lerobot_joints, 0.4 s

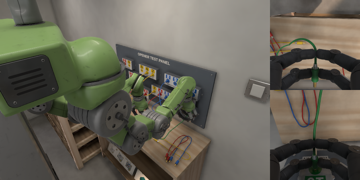R joints -11 27 24 53 139 116 62, 648 -101 142, 17 -1 -99, 2 100 0, 0, tips 18 -7 132, 18 6 132, -18 11 131, -18 -12 130. L joints -24 -29 71 73 125 137 62, 433 53 177, 14 0 -99, 0 100 0, 0, tips 19 8 131, 18 -6 131, -18 -11 130, -18 12 129. Torso joints 773. Base. Camera -51 -495 805, 54 67 -51, 76 -65 -6
{"right_j1.pos": -10.7, "right_j2.pos": 26.6, "right_j3.pos": 24.3, "right_j4.pos": 53.2, "right_j5.pos": 139.0, "right_j6.pos": 116.2, "right_j7.pos": 62.4, "right_grip.pos": 0, "right_thumb_x.pos": 18.5, "right_thumb_y.pos": -7.3, "right_thumb_z.pos": 131.5, "right_index_x.pos": 18.4, "right_index_y.pos": 5.6, "right_index_z.pos": 131.9, "right_middle_x.pos": -18.4, "right_middle_y.pos": 10.8, "right_middle_z.pos": 130.6, "right_ring_x.pos": -18.4, "right_ring_y.pos": -12.3, "right_ring_z.pos": 130.4, "left_j1.pos": -24.5, "left_j2.pos": -29.5, "left_j3.pos": 71.3, "left_j4.pos": 73.0, "left_j5.pos": 124.8, "left_j6.pos": 137.1, "left_j7.pos": 61.7, "left_grip.pos": 0, "left_thumb_x.pos": 18.5, "left_thumb_y.pos": 7.8, "left_thumb_z.pos": 131.3, "left_index_x.pos": 18.4, "left_index_y.pos": -6.4, "left_index_z.pos": 131.2, "left_middle_x.pos": -18.4, "left_middle_y.pos": -10.8, "left_middle_z.pos": 129.6, "left_ring_x.pos": -18.4, "left_ring_y.pos": 12.2, "left_ring_z.pos": 129.4, "t1.pos": 772.8, "forward.pos": 0.0, "left.pos": 0.0, "turn_left.pos": 0.0}

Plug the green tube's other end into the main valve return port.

{"right_j1.pos": -10.6, "right_j2.pos": 27.1, "right_j3.pos": 23.8, "right_j4.pos": 53.0, "right_j5.pos": 139.5, "right_j6.pos": 115.2, "right_j7.pos": 62.9, "right_grip.pos": 0, "right_thumb_x.pos": 18.5, "right_thumb_y.pos": 4.2, "right_thumb_z.pos": 123.2, "right_index_x.pos": 18.4, "right_index_y.pos": -11.6, "right_index_z.pos": 119.3, "right_middle_x.pos": -18.4, "right_middle_y.pos": -3.8, "right_middle_z.pos": 120.9, "right_ring_x.pos": -18.4, "right_ring_y.pos": 2.8, "right_ring_z.pos": 121.7, "left_j1.pos": -24.4, "left_j2.pos": -29.3, "left_j3.pos": 71.2, "left_j4.pos": 72.9, "left_j5.pos": 124.8, "left_j6.pos": 137.0, "left_j7.pos": 61.7, "left_grip.pos": 0, "left_thumb_x.pos": 18.5, "left_thumb_y.pos": -3.7, "left_thumb_z.pos": 123.7, "left_index_x.pos": 18.4, "left_index_y.pos": 10.5, "left_index_z.pos": 119.5, "left_middle_x.pos": -18.4, "left_middle_y.pos": 3.6, "left_middle_z.pos": 120.8, "left_ring_x.pos": -18.4, "left_ring_y.pos": -2.2, "left_ring_z.pos": 120.8, "t1.pos": 772.8, "forward.pos": 0.1, "left.pos": -0.1, "turn_left.pos": 0.0}
